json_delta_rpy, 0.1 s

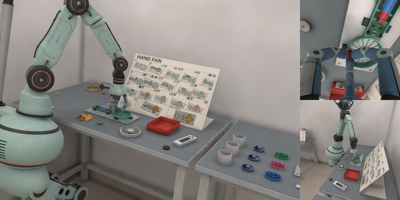R 272 -225 50, -1 1 -100, 97 -24 -1, 7, tips 0 -12 132, 10 6 132, -10 6 132. Base. Camera -1092 -1137 646, 84 44 -30, 49 -87 9

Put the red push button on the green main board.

{"arm": {"position": {"x": 8.1, "y": 15.7, "z": -2.4}, "rotation": {"roll": 0.2, "pitch": 0.2, "yaw": 1.1}, "grip": 0.00}}
